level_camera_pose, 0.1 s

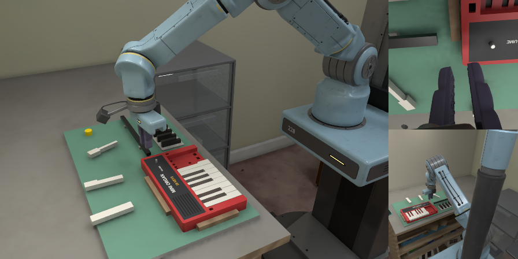R -122 435 714, 1 100 -1, 59 -1 -81, 14. Base. Camera 514, 0 49 87, 100 0 0
R470609428501600499559499419014 B500500500

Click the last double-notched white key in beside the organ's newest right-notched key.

R458609433500600499563499423014
